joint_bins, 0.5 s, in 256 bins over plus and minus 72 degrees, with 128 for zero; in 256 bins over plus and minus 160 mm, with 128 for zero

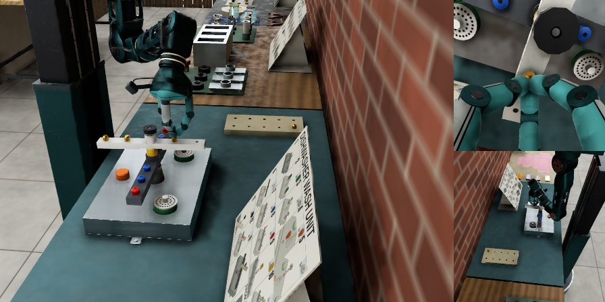R joints 39 -11 129 -33 -93 -132, 241 -205 995, 0 1 -100, 11 99 1, 0, tips 0 -8 153, 7 4 154, -7 4 154. Torso joints 840. Base. Camera 544 -1183 1504, -15 86 -49, 99 17 0

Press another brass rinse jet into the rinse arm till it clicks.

128 127 120 128 136 133 0 128 134 126 121 124 125 134 125 125 128 128 128 128
